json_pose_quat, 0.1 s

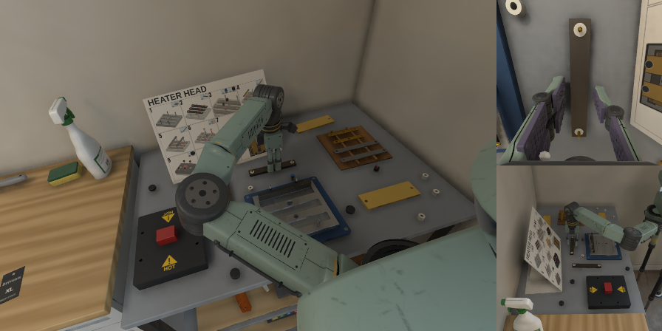R 735 37 885, 0 0 -100, 100 -3 0, 36. Base. Camera 160 205 1459, 71 -10 -69, -25 -96 -11
{"arm": {"position": [0.735, 0.037, 0.885], "rotation": [0.002, -0.718, -0.696, -0.001], "gripper": 0.036}, "base": [0.000, 0.000, 0.000]}

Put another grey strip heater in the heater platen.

{"arm": {"position": [0.735, 0.037, 0.874], "rotation": [0.001, -0.718, -0.696, -0.002]}}
